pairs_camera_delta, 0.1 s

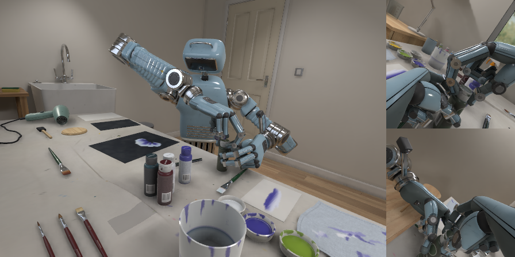R 98 42 603, -1 97 23, 83 13 -54, 18, tips 16 69 128, 26 104 127, 7 102 127, -9 62 64, -21 62 55. L 99 83 620, -94 21 26, 20 -25 95, 27, tips 17 -69 126, 26 -113 127, 7 -113 127, -10 -64 57, -22 -63 51. Camera 293, 7 -96 -27

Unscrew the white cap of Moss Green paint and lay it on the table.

R: position x=+0 y=-1 z=+1 rotation rx=+0.7 ry=-9.6 rz=-2.7 grip=-16 thumb thumb_x=+1 thumb_y=+14 thumb_z=-4 index index_x=-2 index_y=-10 index_z=-2 middle middle_x=+0 middle_y=-8 middle_z=-2 ring ring_x=-1 ring_y=+0 ring_z=-3 little little_x=+0 little_y=+0 little_z=-2 | L: position x=+0 y=+0 z=+0 rotation rx=+0.1 ry=+0.1 rz=+0.1 grip=-15 thumb thumb_x=+2 thumb_y=-18 thumb_z=-4 index index_x=-2 index_y=+14 index_z=-3 middle middle_x=-1 middle_y=+14 middle_z=-3 ring ring_x=+0 ring_y=+0 ring_z=+0 little little_x=+1 little_y=+0 little_z=+0
